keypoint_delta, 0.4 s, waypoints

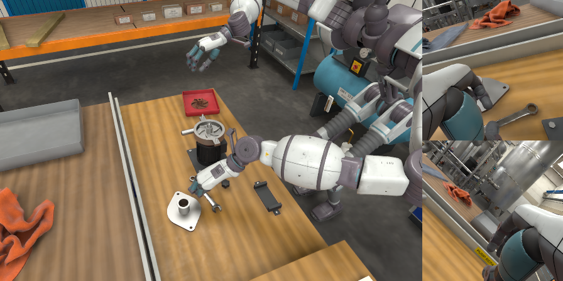R -49 570 1077, -45 89 -9, -74 -43 -51, 26, tips 21 35 153, 30 81 155, 6 82 155. L -9 789 593, -16 96 23, 82 0 57, 13, tips 24 -34 133, 26 -80 135, 9 -54 93. Base. Camera 1528, 1 68 73, 100 -2 0

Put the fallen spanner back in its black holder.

R500500500504502502497498498t500500500i500500500m500500500 L500511499497502496505502501t500500500i500499500m499500500 B500500500
